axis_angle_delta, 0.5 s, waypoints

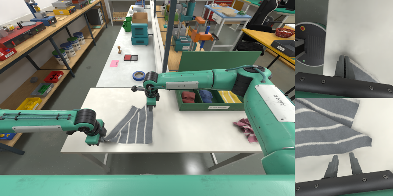R 545 -20 78, 2 -1 -100, 100 0 2, 28. L 364 244 29, 1 0 -100, 100 0 1, 2. Base. Head 0 49. Camera 134 1 632, 66 0 -75, 0 -100 0

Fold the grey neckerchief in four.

right position: -10.6 0.5 0.4; rotation: -0.11 -0.99 0.00 0.6
left position: 0.0 0.0 0.0; rotation: 0.85 0.51 0.15 0.1; gripper: 0.0
base: 0.0 0.0 0.0
